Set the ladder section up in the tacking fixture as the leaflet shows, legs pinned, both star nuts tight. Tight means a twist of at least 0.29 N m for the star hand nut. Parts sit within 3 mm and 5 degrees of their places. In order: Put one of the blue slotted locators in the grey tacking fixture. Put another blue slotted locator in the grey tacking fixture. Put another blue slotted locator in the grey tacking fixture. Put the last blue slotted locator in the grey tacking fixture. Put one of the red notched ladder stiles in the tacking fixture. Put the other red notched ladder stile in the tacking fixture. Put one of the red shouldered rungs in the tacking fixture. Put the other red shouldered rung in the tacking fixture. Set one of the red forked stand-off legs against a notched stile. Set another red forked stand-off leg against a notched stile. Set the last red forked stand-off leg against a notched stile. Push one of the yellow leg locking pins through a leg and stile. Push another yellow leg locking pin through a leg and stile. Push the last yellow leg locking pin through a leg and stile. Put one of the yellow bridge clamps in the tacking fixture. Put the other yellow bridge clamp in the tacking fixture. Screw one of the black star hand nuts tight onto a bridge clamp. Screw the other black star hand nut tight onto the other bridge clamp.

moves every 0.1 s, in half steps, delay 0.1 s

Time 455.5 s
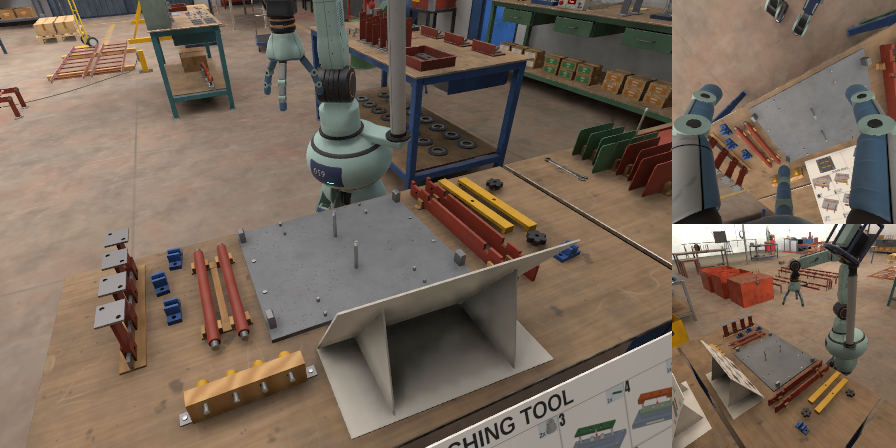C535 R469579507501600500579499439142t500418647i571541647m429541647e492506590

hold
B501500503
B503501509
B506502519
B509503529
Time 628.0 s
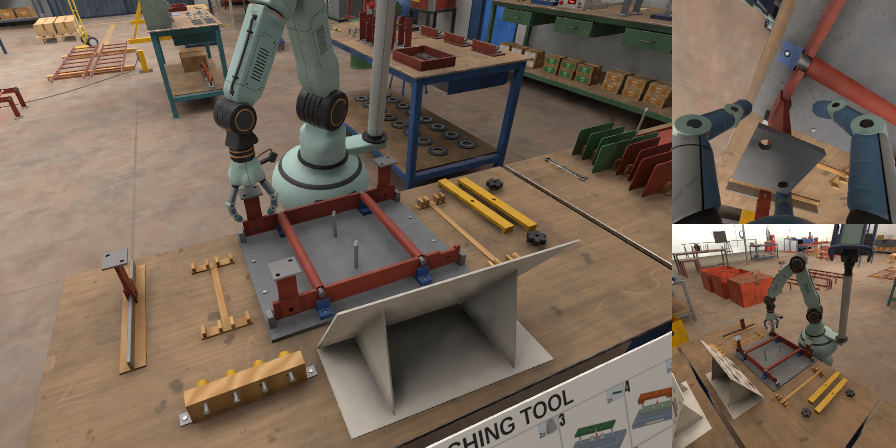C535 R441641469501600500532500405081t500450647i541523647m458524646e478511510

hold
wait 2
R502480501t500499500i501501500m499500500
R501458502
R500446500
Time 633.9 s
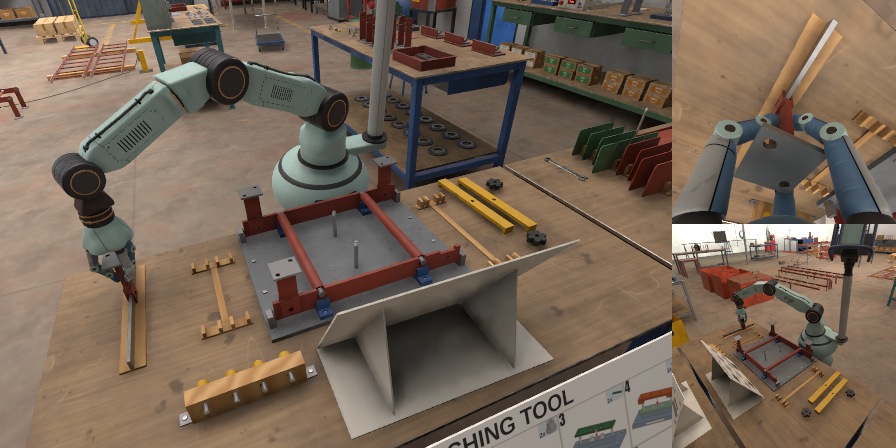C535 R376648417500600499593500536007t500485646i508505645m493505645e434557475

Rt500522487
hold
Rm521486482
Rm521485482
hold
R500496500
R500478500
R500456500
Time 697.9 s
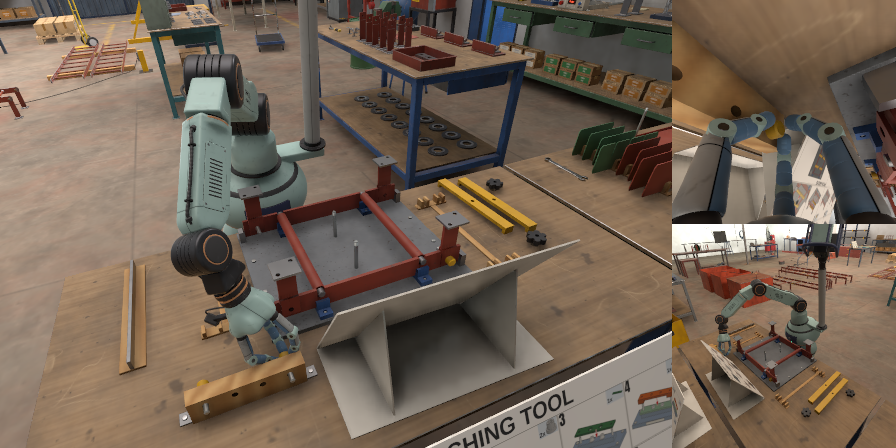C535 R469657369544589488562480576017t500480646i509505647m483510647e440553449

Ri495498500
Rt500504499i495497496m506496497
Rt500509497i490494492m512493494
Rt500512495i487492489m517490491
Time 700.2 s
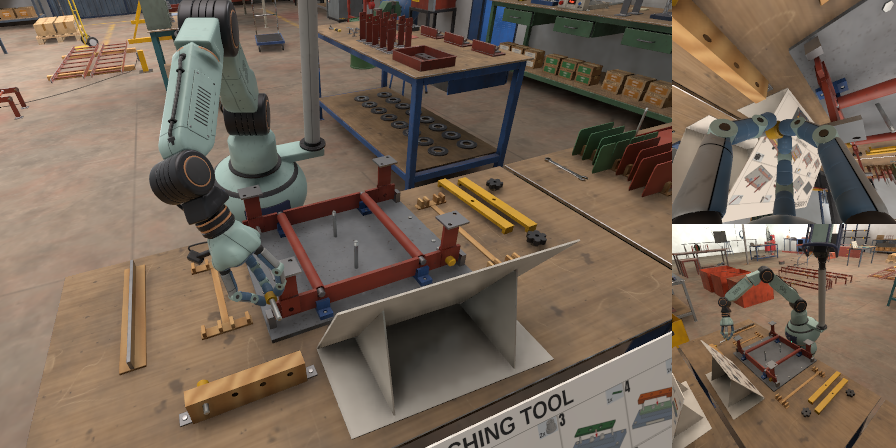C535 R465626380543589488563480575009t500481646i502501643m486509646e438532466

R510474483525548502500
R509482485528556505500
R509488487530560504500
R511492487528560505500
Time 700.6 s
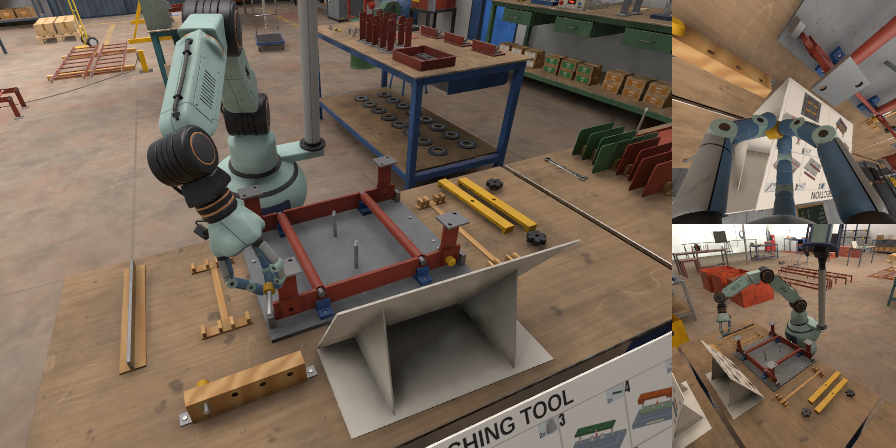C535 R467618376538592491584470545009t500481645i501501644m486509646e440533465

R509496487524558506500i494497496m512487491
R508498490522554506500
R510498489522556506500
R509498487522560506500
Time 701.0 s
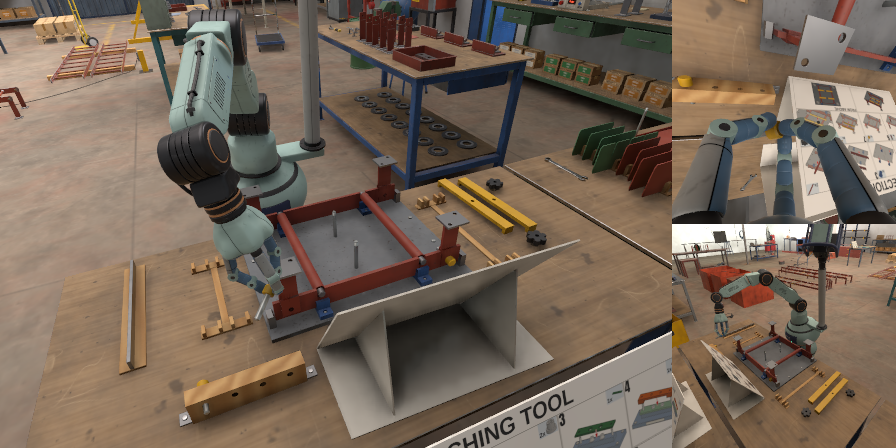C535 R469617374530595495595470493009t500481646i501501644m486509646e443538461

R509500487520564507500t500513494i495497497m512486492
R510500489519564509500
R510500489519564509500
R511500489519564509500
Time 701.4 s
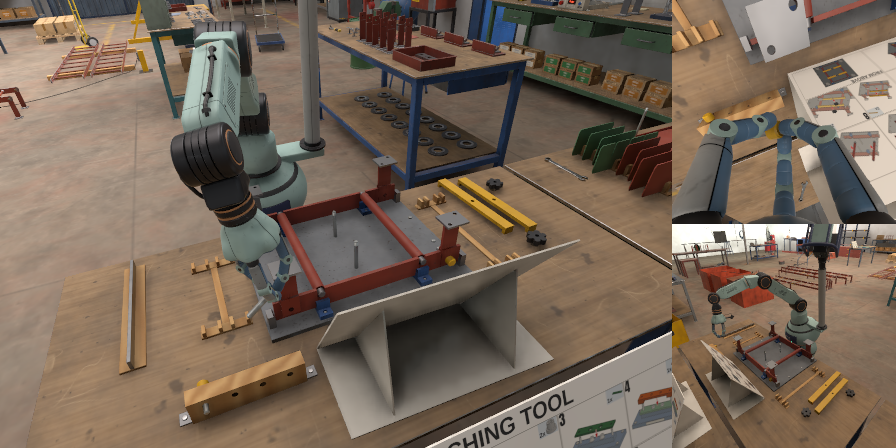C535 R471617372523597498584479451009t500481646i501501644m485509646e445541458

R511500489517564510500
R511500489516564512500
R512500491514566513500
R514500492512564513500
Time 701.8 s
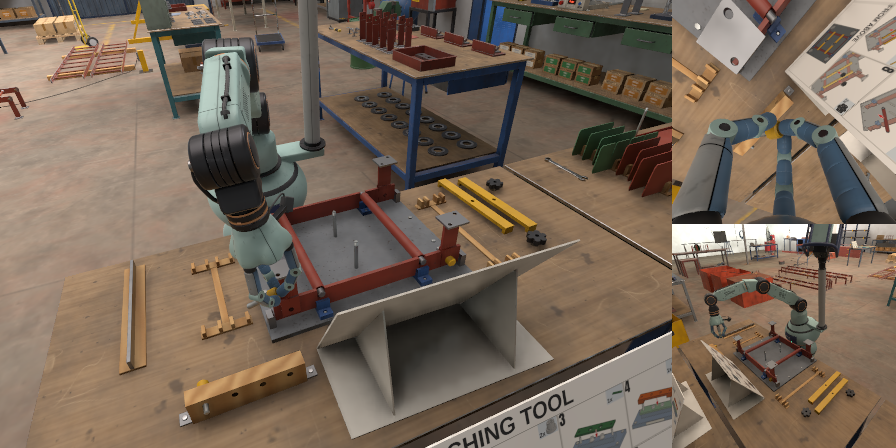C535 R473617369515599503552494415009t500481646i501501644m485509646e449549453

R514498496509562512500i496497498m512486491
R512500499509560512500
R513500503507554513500
R512500505507550511500
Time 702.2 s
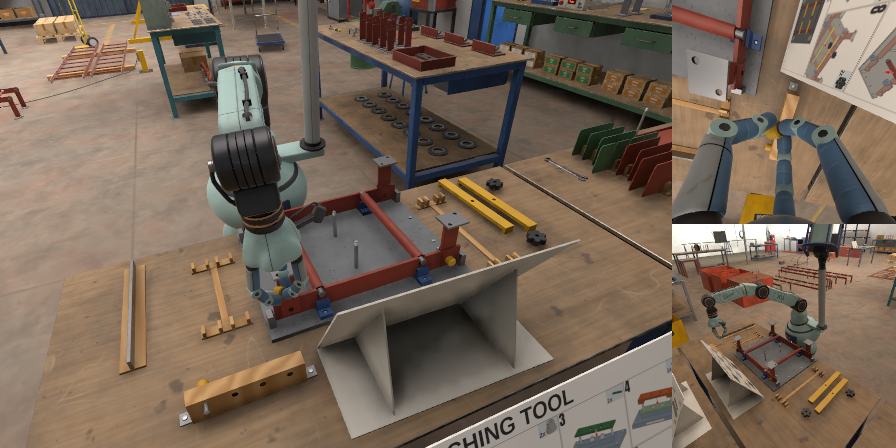C535 R475617368507600506506505400009t500481646i502501644m485509646e452556450

R509500510506554513500
R508502514506556515500
R510506514504556514500
R509514512504552514500
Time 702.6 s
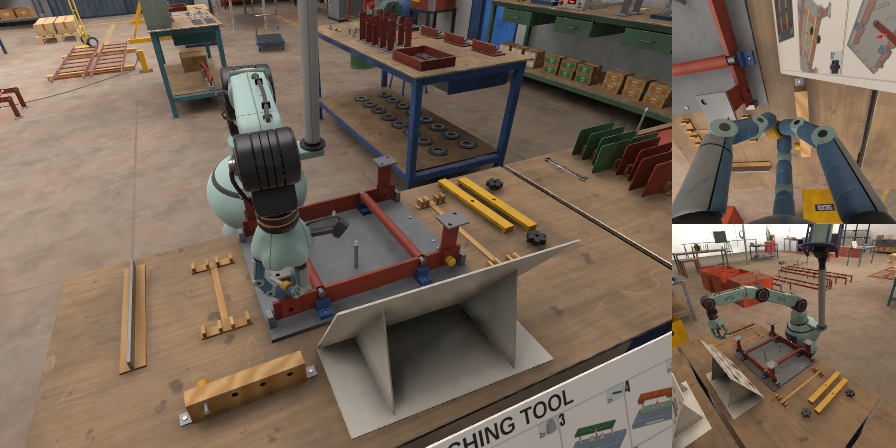C535 R478617370500600509465509407009t500481646i501501644m485509646e456559449

R511532510503540512500
R510554506500524506500
R508572498499512502500t500514493m512485490
R504580493
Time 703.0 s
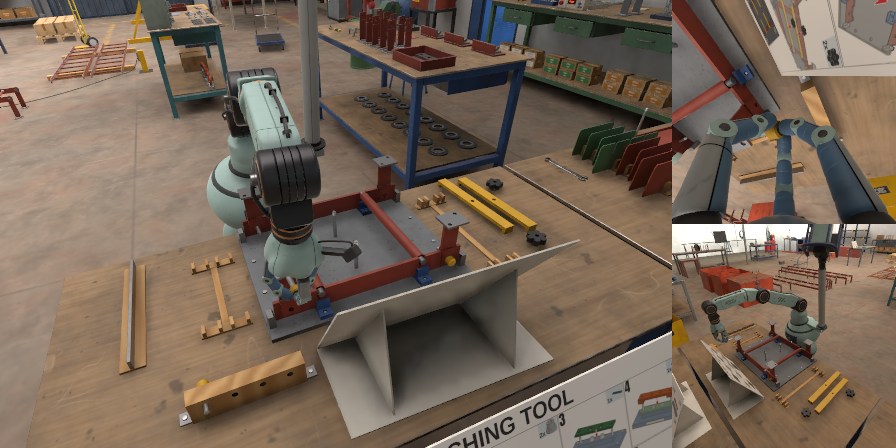C535 R480627373496599511437506422009t500481646i501501644m485509646e458562449

R502568493
R498550501
R493554519
R489562530
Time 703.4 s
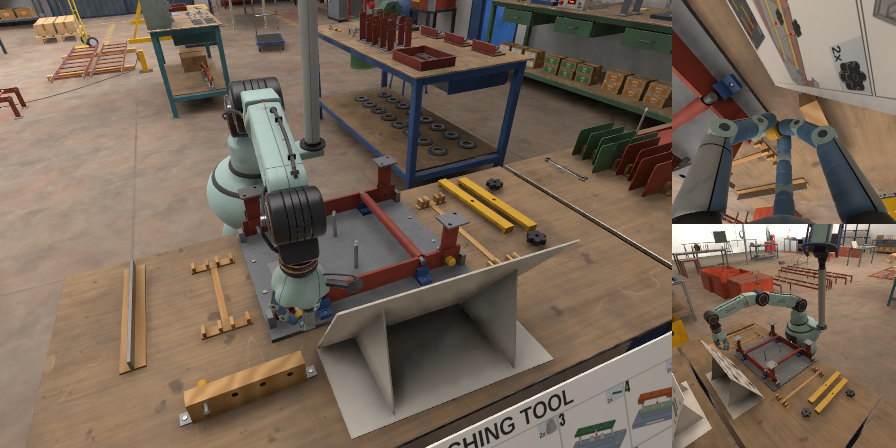C535 R480640372495599512437506423009t500481646i501501644m485509646e459565447

R489556530
R491544521
R495522512
R497506505
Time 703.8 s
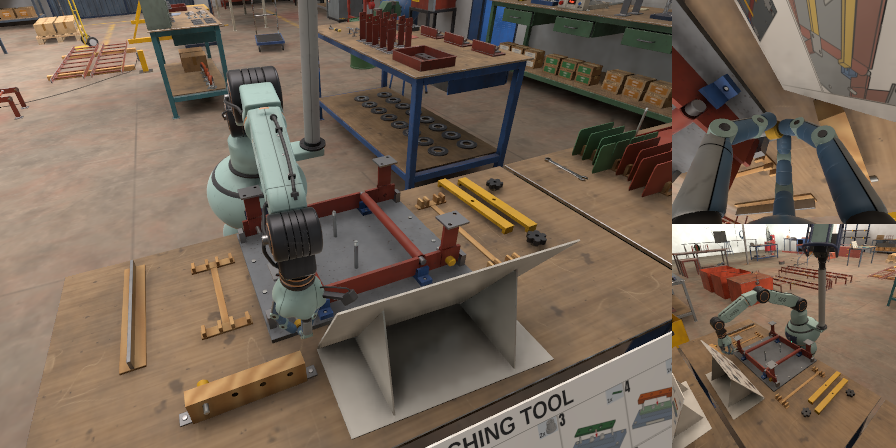C535 R478653378495599512437506423009t500481646i501501644m485509646e458560449

Rt500512494i498499498m509486492
Rt500509495i499500499m507489494
R500500500502498501500
R500502500509496504500t500510495m508489494
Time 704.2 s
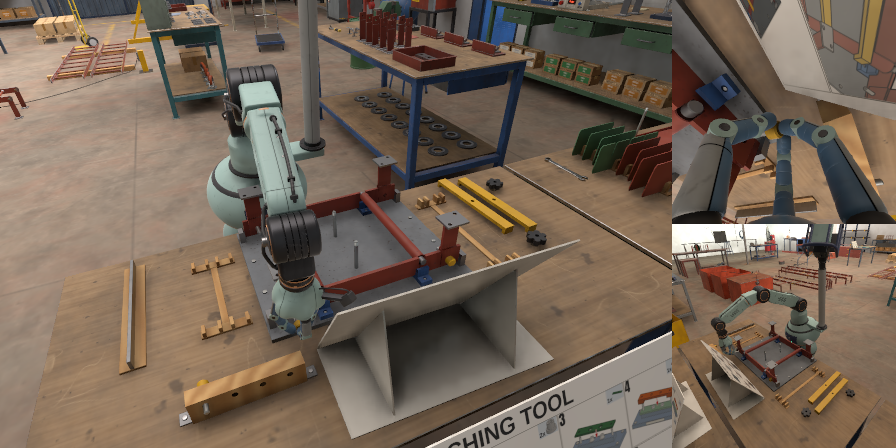C535 R478653378496599511437506423010t500481645i502501644m485509646e458560449

R498502501514496507500
R498502501512498505500
R499502502505500505500
R499502504502500506500
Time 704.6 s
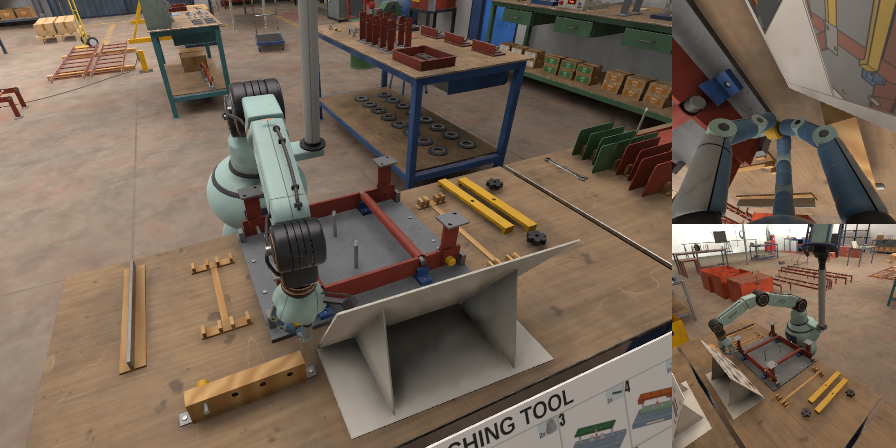C535 R477653378492598519438510422010t500481645i502501644m485509646e459566447

R500502506500500506500i499499499m509488493
R499502504500500508500t500512495i498498499m511487493
R499500504501500510500t500513494i496497497m512486491
R502502506499502511500m513486491
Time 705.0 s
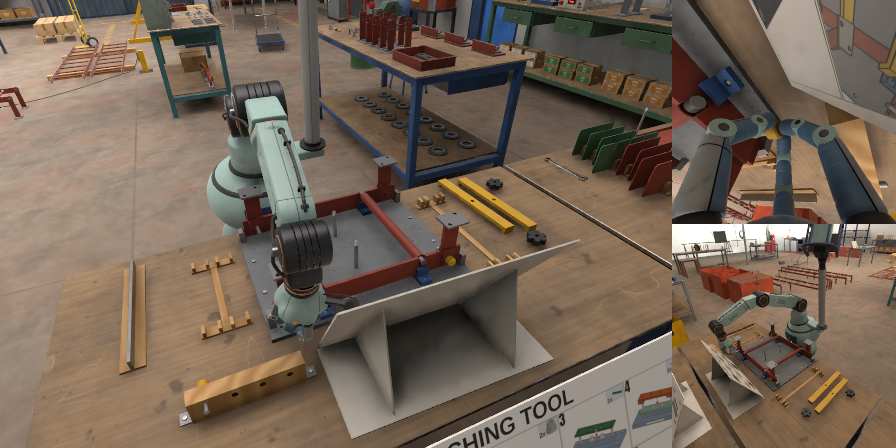C535 R477654380486597520438507422010t500481645i502501644m485509646e461567447

R500502506499502511500i496497497
R498502507498500515500i496497498
R498504509499500519500
R501504510499502521500
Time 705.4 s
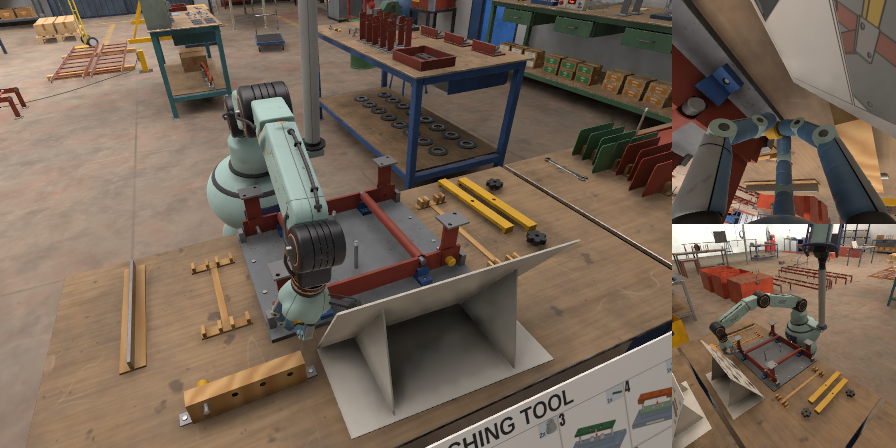C535 R476654381478596519437501423009t500481645i501501643m485508646e463567448

R499502511497502521500
R499502511497500521500
R499502511499500521500
R498504509499500519500t500514493i497497498
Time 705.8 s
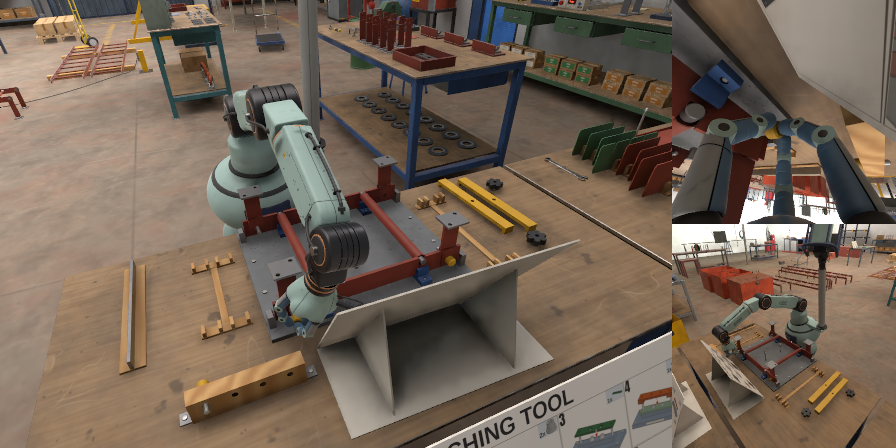C535 R476655383463591518437490423009t500481645i501501644m485508646e467569448

R499504511497500519500
R499502511495500520500
R499500513495500520500
R499500513494500518500
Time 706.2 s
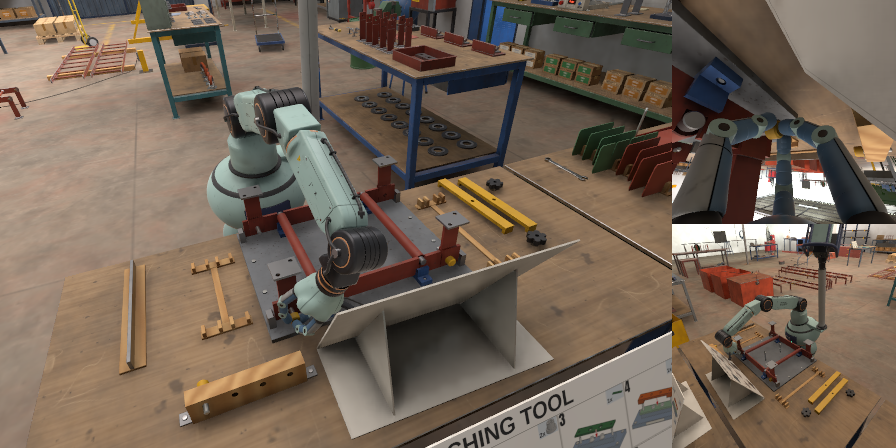C535 R475656385450585516439479424009t500481645i501501644m485508646e471572449

R499500511494500516500
R498498509496500509500
R496498509
hold
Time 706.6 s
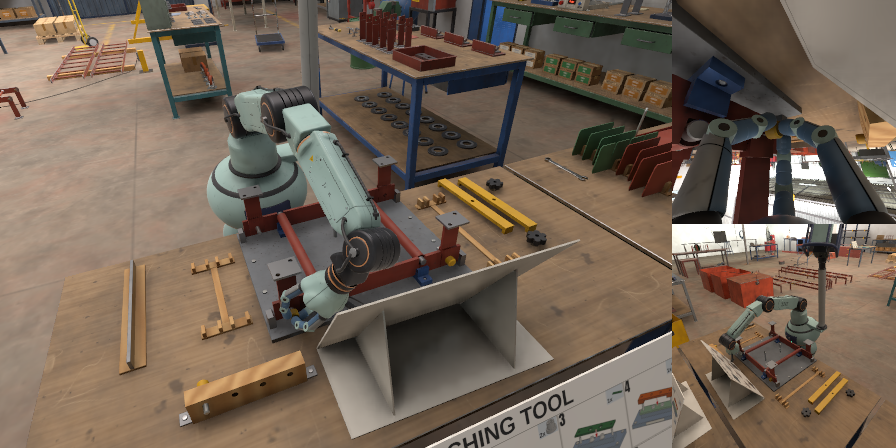C535 R474656388441580513442469425009t500481645i501501644m485508646e474571451

hold
hold
hold
Rt500510496i498499499m510491494
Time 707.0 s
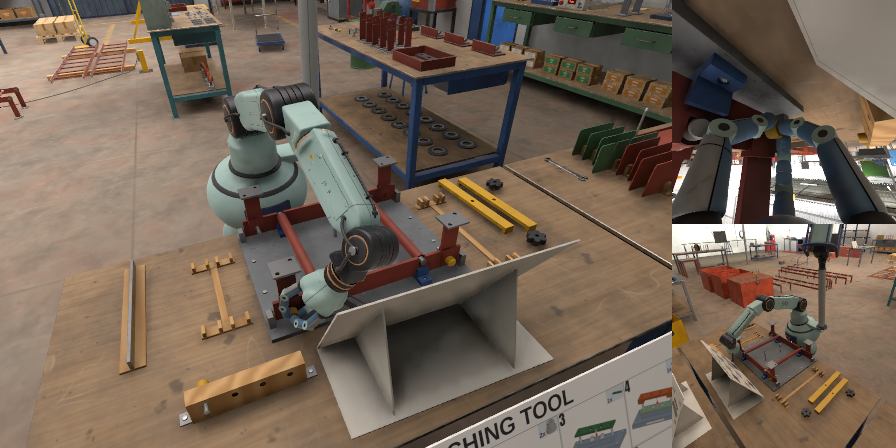C535 R474655388441580513442469425009t500481645i501501644m485508646e474570451

Rt500503499i499500500m503497499
R501500502t500499500i501501500m499501500
Rt500497500i503502500m497501500
R500500500t500495499i506503500m496502499
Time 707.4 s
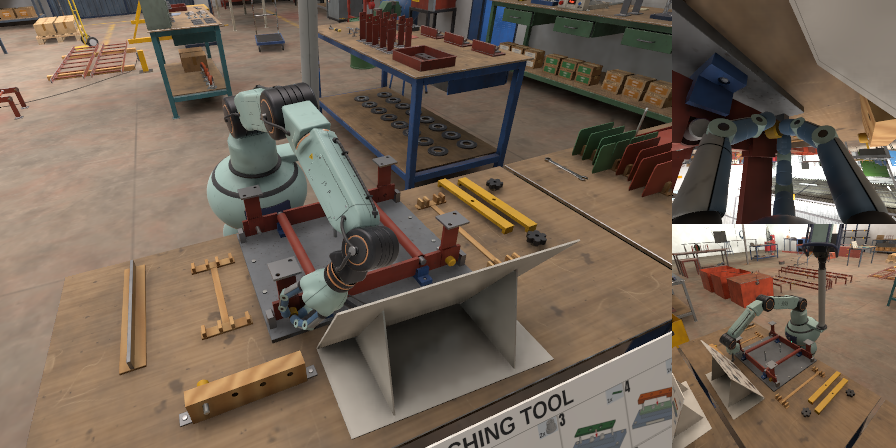C535 R474656388441580513442469425012t500480646i502501644m484510646e474570451

Rt500493500i517509502m495503500
Ri516509502m497502500
Rt500500501m499501501
R500500500498500501500t500503501i506504501
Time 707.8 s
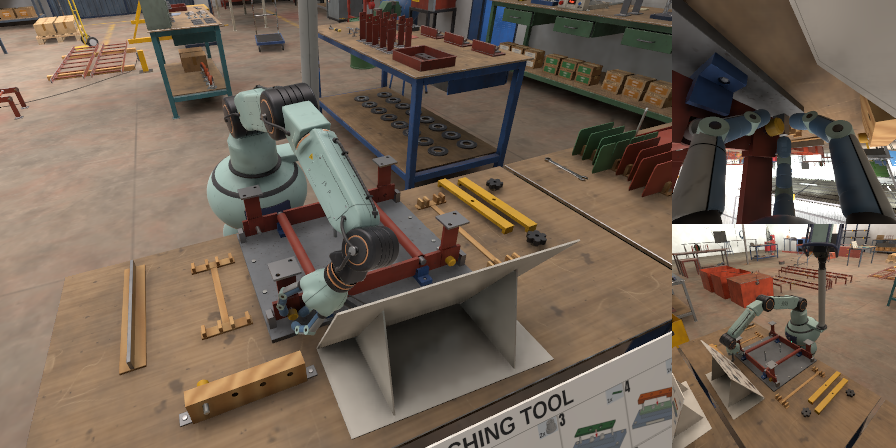C535 R474655388441580513442469425030t500473646i516509645m480512646e474570451

R501500496496500499500i503502501
R504498491493500498500
R504496484488500495500
R503496481486500493500
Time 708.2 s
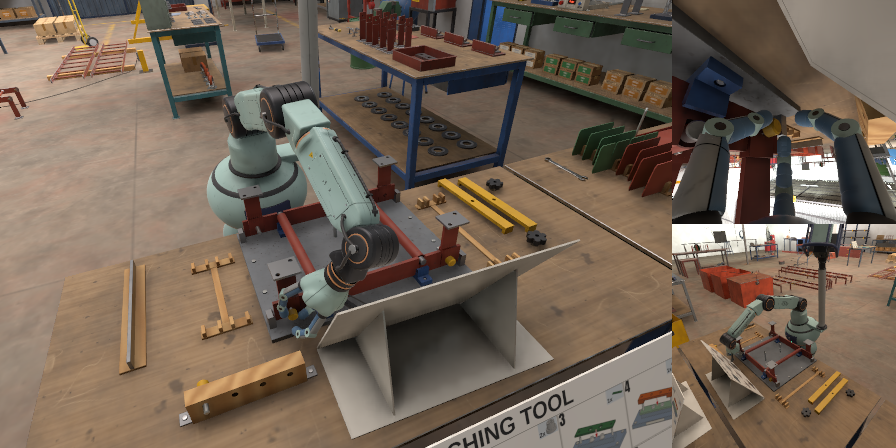C535 R474655387442581509441467426031t500476647i520512646m480512647e474569451

R497494482488500495500
R490494486493500498500
R483494492
R485494498502500501500
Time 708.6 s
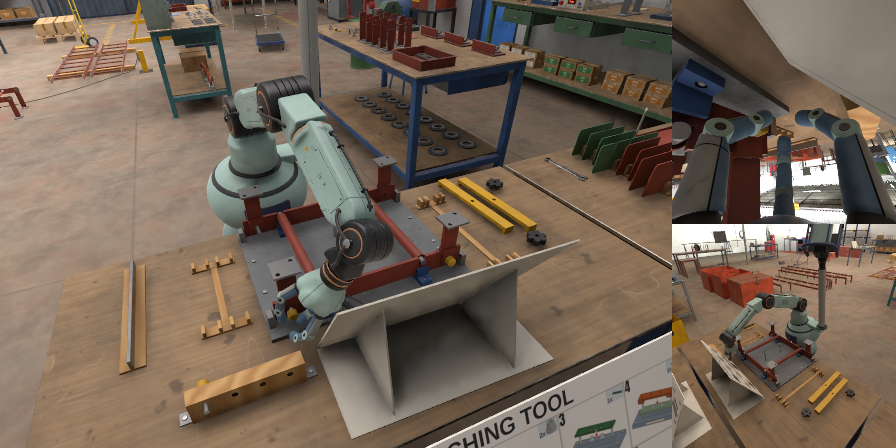C535 R472654383444583504440463429031t500476647i520512646m480512647e472566452

R491494504507500502500
R496496507507500502500
R498498507505500503500
R498498507505500503500
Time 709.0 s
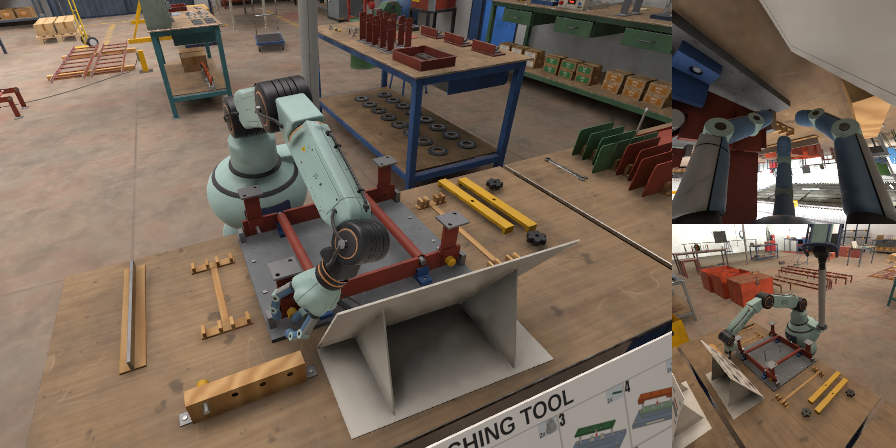C535 R471653384443582507441465427031t500477647i520512646m480512647e472566452

hold
hold
hold
R499500502
hold
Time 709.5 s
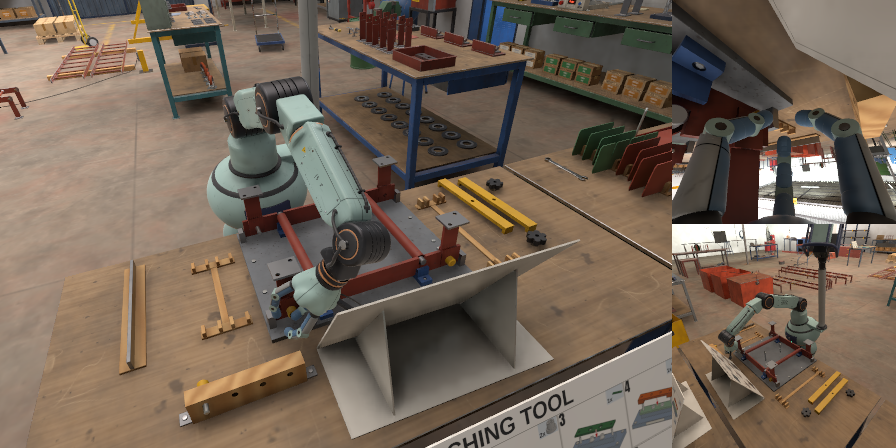C535 R471653385442581508441466427030t500477646i520512646m480512647e472567451

hold
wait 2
R490484492t500499501
R480466480t500498501
R476458473t500499500
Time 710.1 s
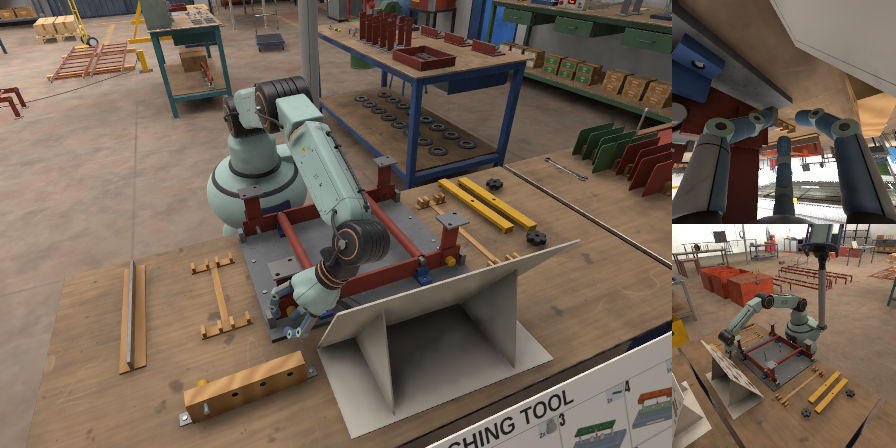C535 R470652384442581508441466427031t500477647i520512646m480512647e471566451

R476460473
R481462476
R482466478t500501500
R483476482502498499500
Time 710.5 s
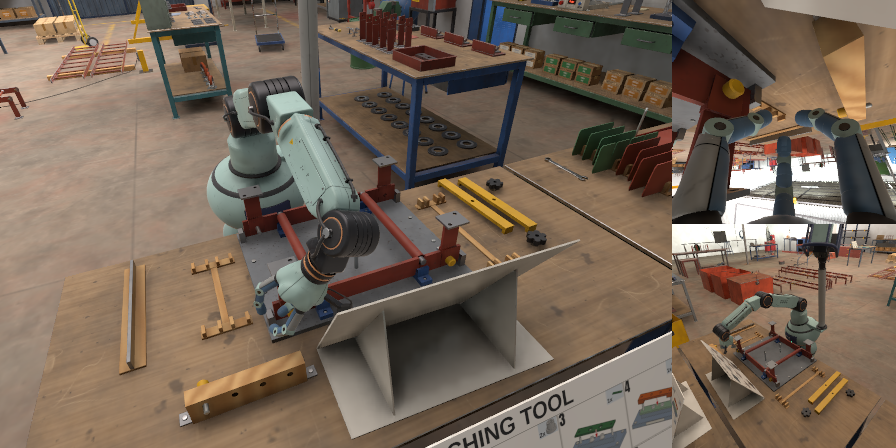C535 R465643379443581508441466427031t500476647i520512646m480512647e468566450

R484488486501494496500
R473494482503484489500
R456496476507472481500
R445500473509460473500
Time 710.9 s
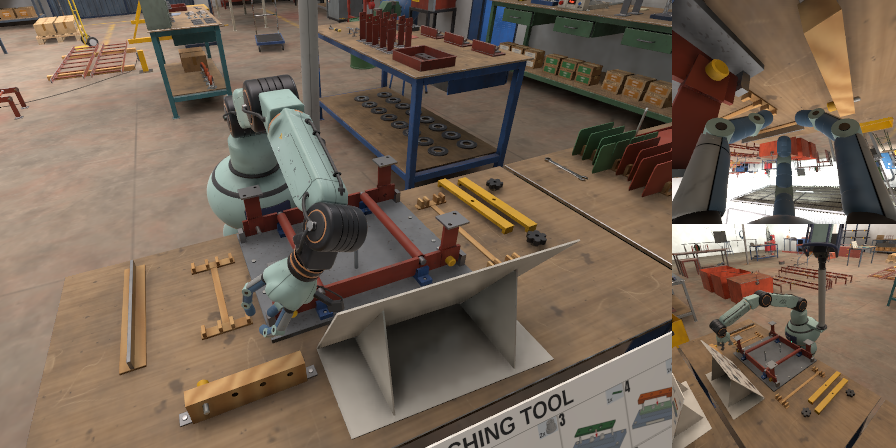C535 R461639375446584506444470423031t500477647i520512646m480512647e465564450

R443500472508450467500
R445498473505446465500
R448498475504444468500
R450500474501444471500
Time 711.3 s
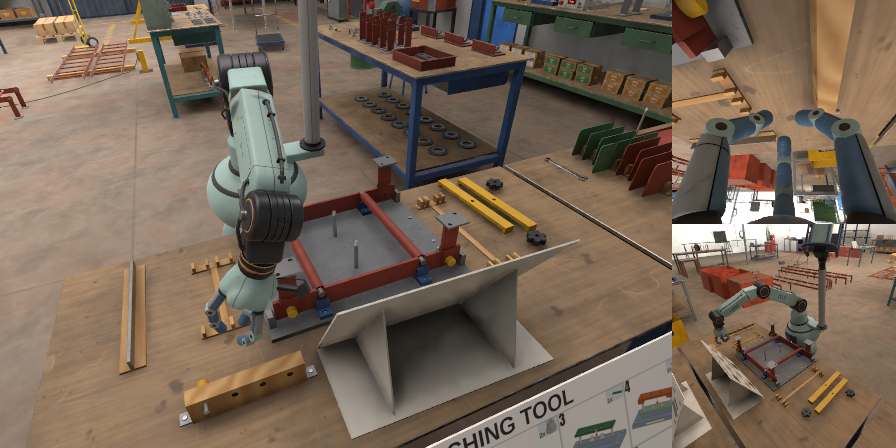C535 R449639368466594496470485406031t500477647i520512647m480512647e453553452

R452502475497446474500
R459502480494456479500
R467504484493466483500
R472506487494470487500
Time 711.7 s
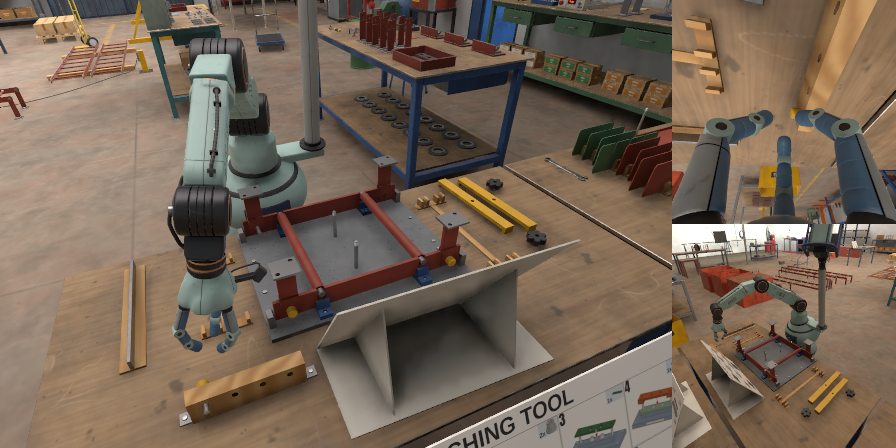C535 R439640363489598485505485401031t500477647i520512647m480512647e442547453

R474508486495472489500
R480510489496480491500
R488510493496486493500
R491520496496484493500
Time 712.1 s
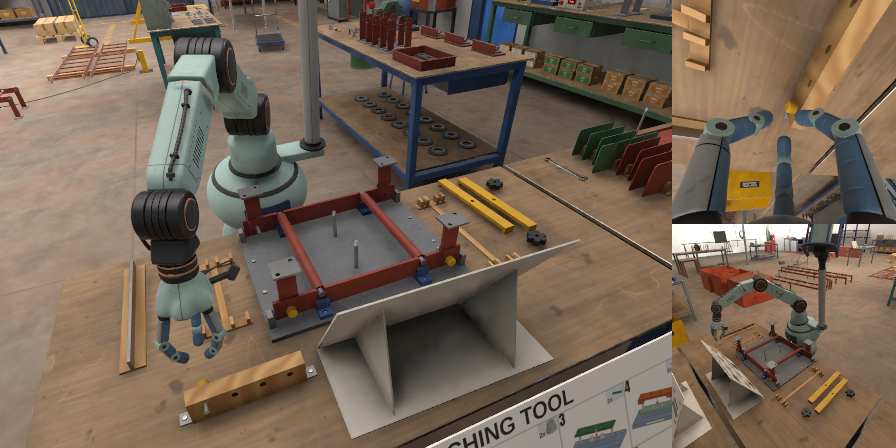C535 R434641360501598480523480405031t500477647i520512647m480512647e436547453

R493530498494480493500
R497534497494484493500
R501530498497490495500
R502520499
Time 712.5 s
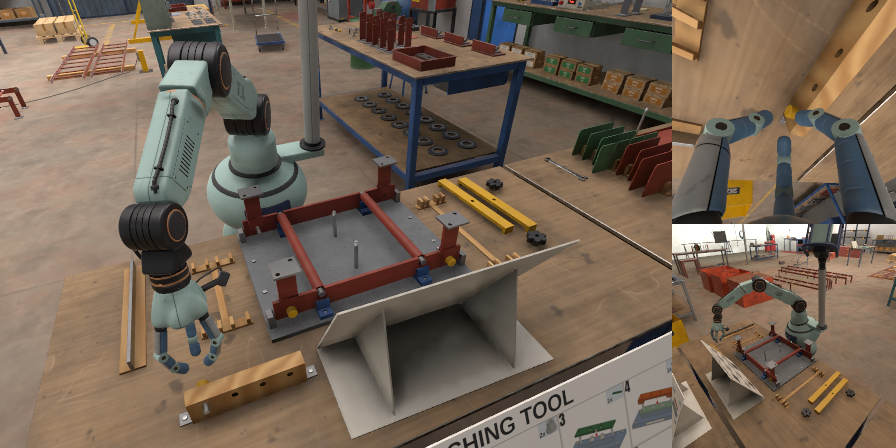C535 R433647359508597476534475409031t500477647i520512647m480512647e433549452

hold
R500500500
hold
R499502498
R500516494
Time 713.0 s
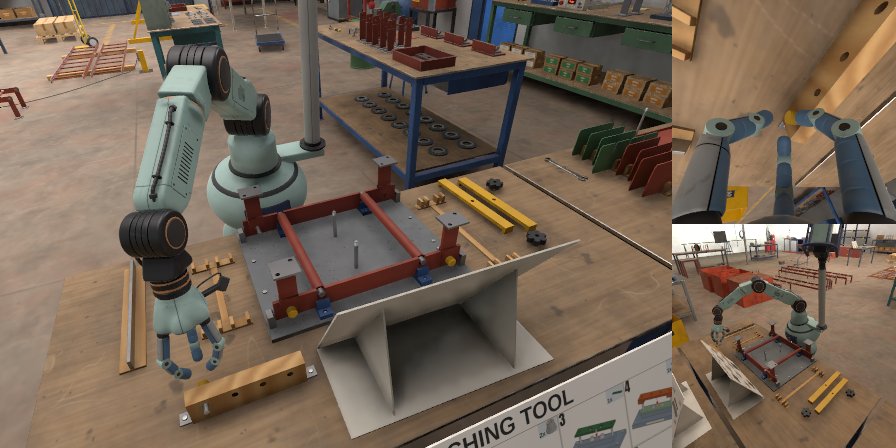C535 R433649359510597476535474410031t500477647i520512647m480512647e433550451

R503532489498500501500
R505538488
R504532491
R501518496
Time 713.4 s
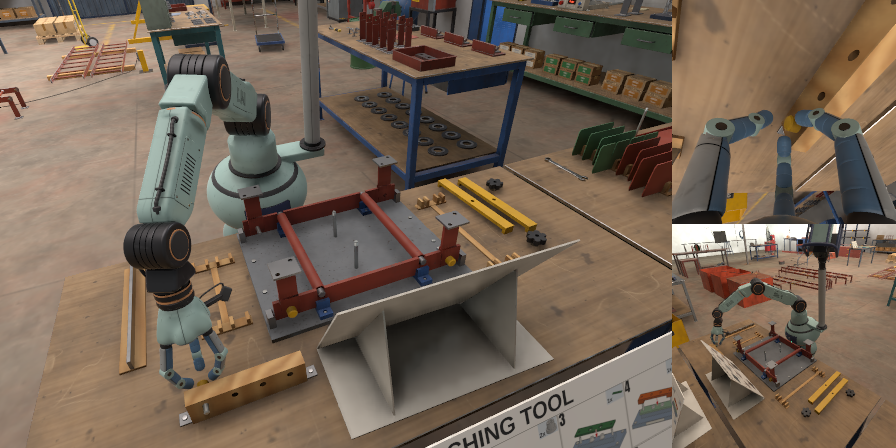C535 R433655357510596476535474410031t500477647i520512647m480512647e433554449

hold
hold
R501502498t500505500i496499500m504497500
R503504497
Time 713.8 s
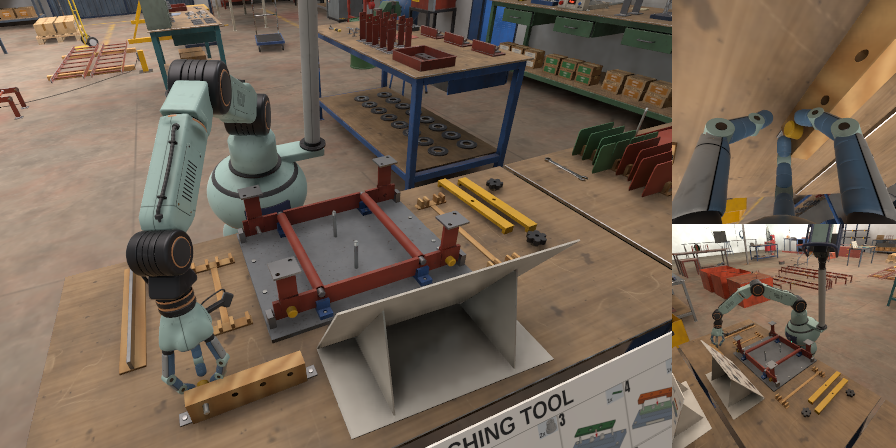C535 R434657356510596475535474410030t500477647i520510646m480512647e433555448

R503504495500502500500t500505500i495499500m504498500
Rt500505500i495499500m505498500
R501500496t500505500i500502500m501501500
Rt500505500
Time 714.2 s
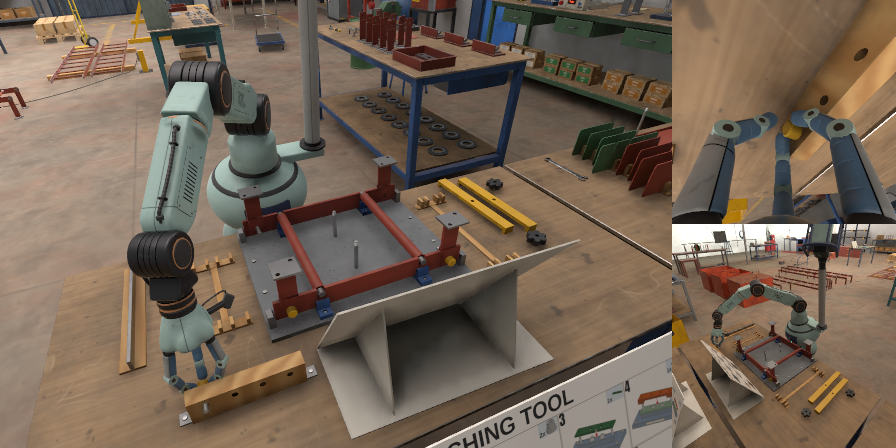C535 R434658356510596475535473410019t500484647i517507647m483507647e433556448

Rt500505500i500503500
Rt500505500
Rt500505500
Rt500505500
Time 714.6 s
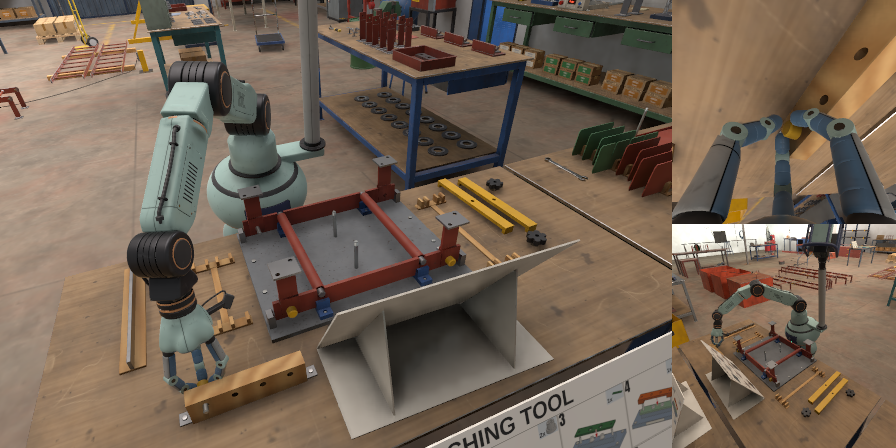C535 R434658356510596475535473410016t500490647i517507646m483507647e433556448

Rt500505500
Rt500502498i495500499m506499498
Rt500505496i490497496m511496495
Rt500509493i484494492m517493491
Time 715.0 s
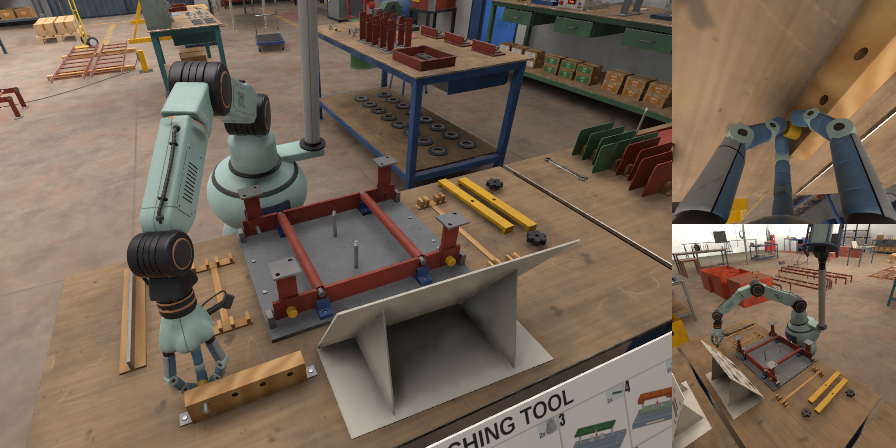C535 R434658355510596475535473410012t500495646i517507646m483507646e433556448

R501502498t500509494i483494491m517493491
hold
Rt500507496i484495492
hold
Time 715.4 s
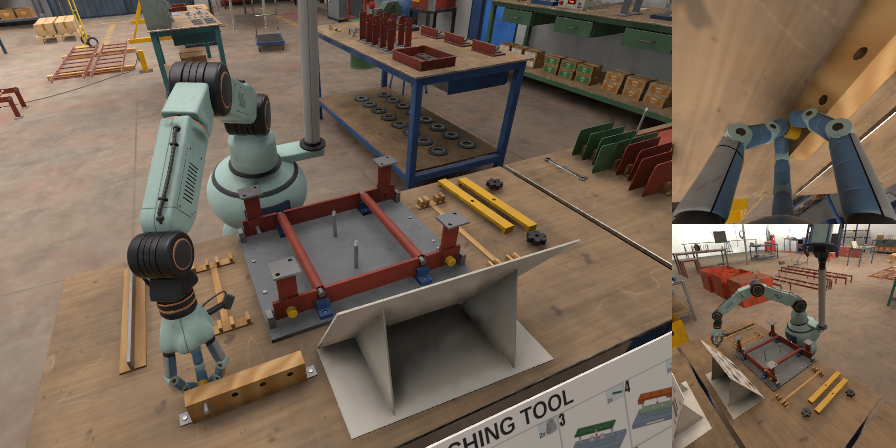C535 R434658355510596475535473410009t500497644i516505645m484505646e433556448

hold
R493500519
R485500537
R481500546
R482500548
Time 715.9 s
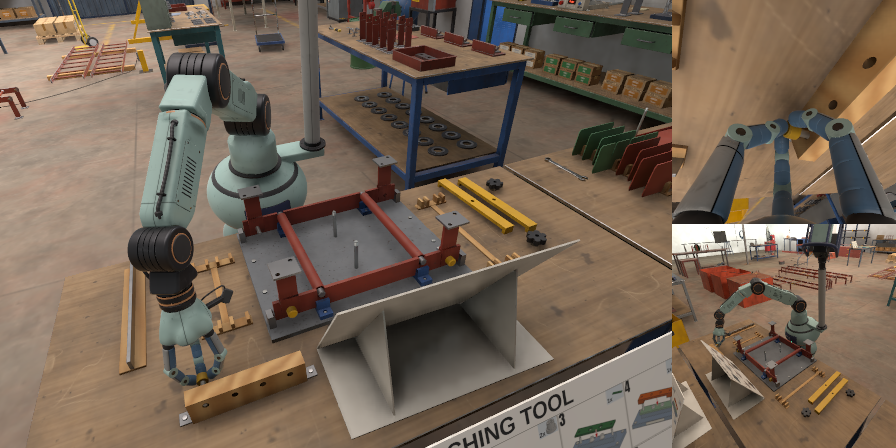C535 R432658360509596475535473410009t500497644i516506645m484506646e433553450

R486494535
R491484521
R496460509
R499434504
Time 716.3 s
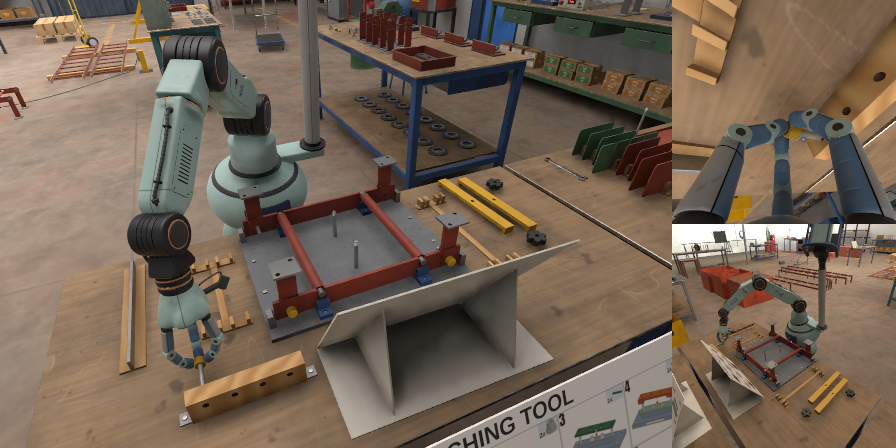C535 R429653367509596475534473410009t500497644i516506645m484506646e432544455

R500414500m517495491
R500404500
R500400500
R500400500
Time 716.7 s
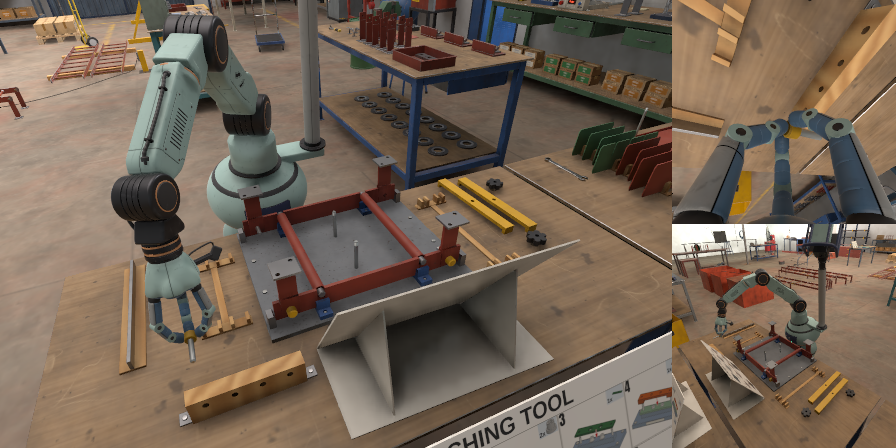C535 R429636367509596475535473410009t500497644i516506645m485506646e432538460

R500402500
R500408500
R500428500
R499450498
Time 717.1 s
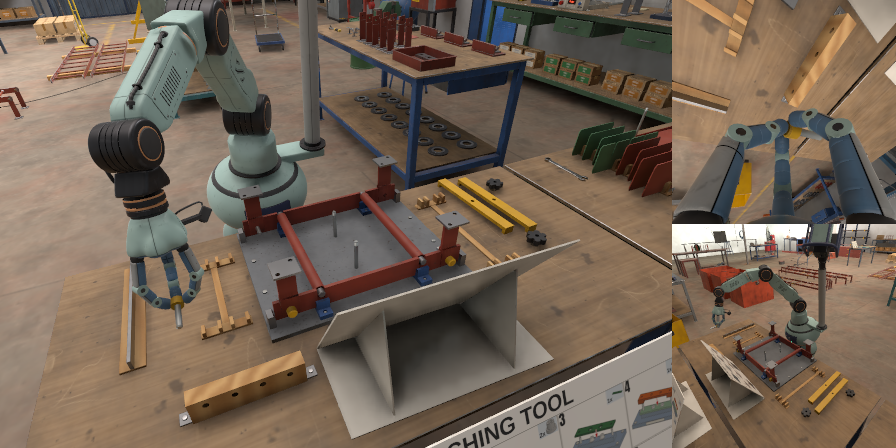C535 R430615367510596475535473410009t500497644i516506645m485506646e432531466

R499476498
hold
R500500500
Rt500506497i483496492
hold
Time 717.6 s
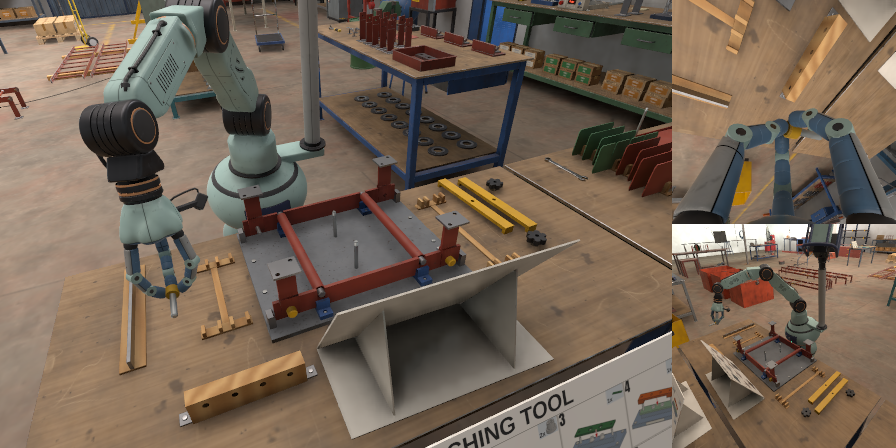C535 R429610367510596475535474410009t500497644i516506645m485506646e432530467

B500502500
Rm518495491 B500504500
B499507500
B499510500
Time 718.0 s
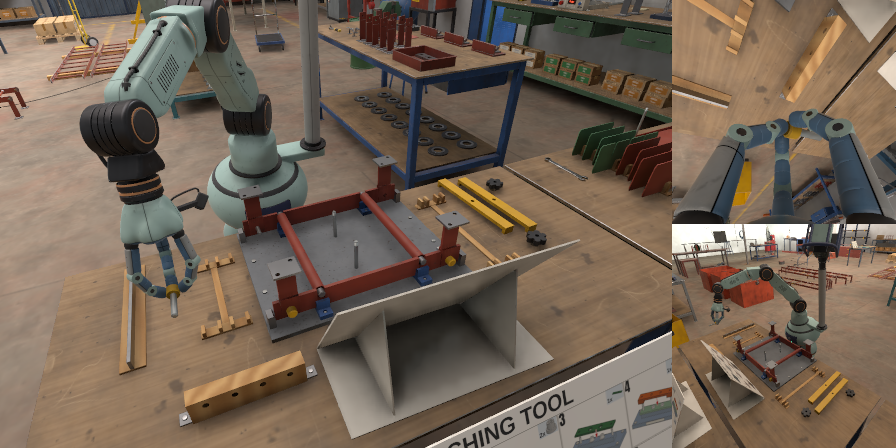C535 R430610367510596475535474410009t500497644i516506645m485506646e433530468

B498513500
B498515500
R501500502 B498518500
Rt500505497 B498521500
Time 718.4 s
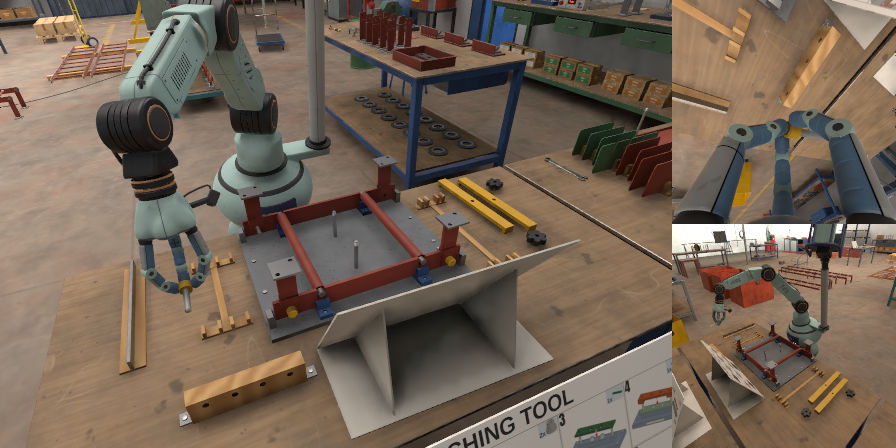C535 R435610370510596475535474410009t500497644i516506645m485506646e438530470

B497523501
B497525501
B497527500
B497529500
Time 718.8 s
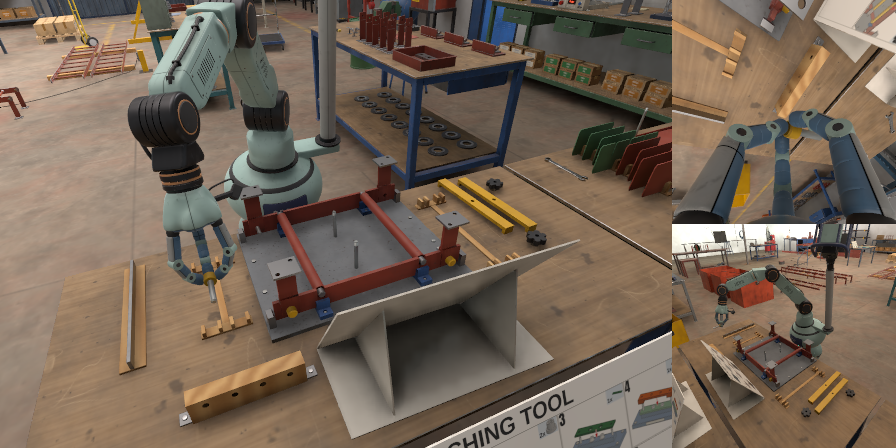C535 R444610375510596475535473410009t500497644i516506645m485506646e447530475

B496530500
B496532500
B496535501
B496536501
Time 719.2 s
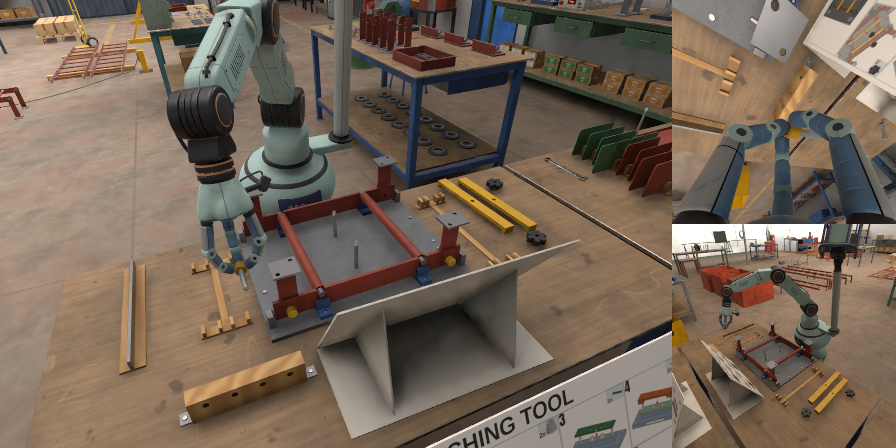C535 R456610381510596475535474410009t500497644i516506645m485506646e459530481

B495537500
Ri482496491 B495537500
B495538501
B496539501
